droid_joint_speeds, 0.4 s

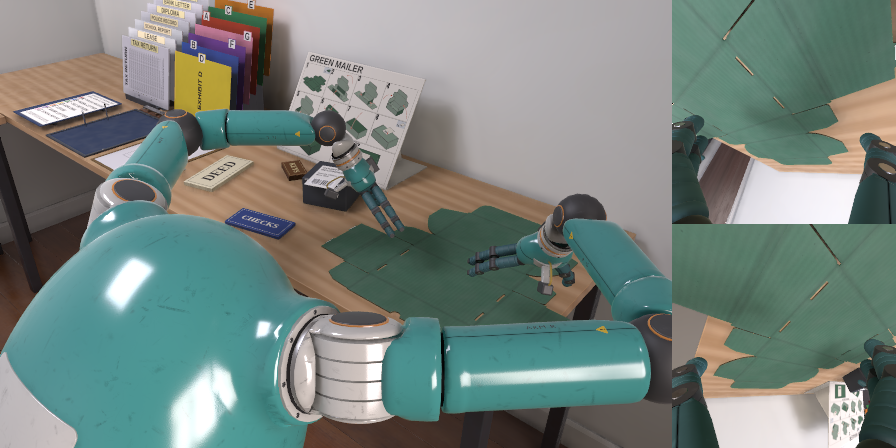R joints 100 77 -63 98 -81 57 96, 619 -182 844, 32 45 -83, -63 76 17, 126, tips 0 -90 136, 12 89 137, -12 89 137. L joints 105 70 -67 96 -85 58 102, 628 134 844, 31 -44 -84, 64 75 -16, 126, tips 0 89 137, 12 -89 137, -12 -89 137. Torso joints 331. Base. Camera -272 -544 1487, 63 58 -51, 68 -74 0

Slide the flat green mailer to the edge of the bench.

[-0.12, -0.15, -0.02, -0.23, -0.02, -0.14, -0.19, 0.00, 0.000, 0.014, 0.005, 0.000, -0.011, 0.004, 0.000, -0.011, 0.004, -0.13, -0.14, -0.02, -0.24, -0.02, -0.15, -0.19, 0.00, 0.000, -0.019, 0.008, 0.000, 0.017, 0.008, 0.000, 0.017, 0.008, 0.000, 0.000, 0.000, 0.000]
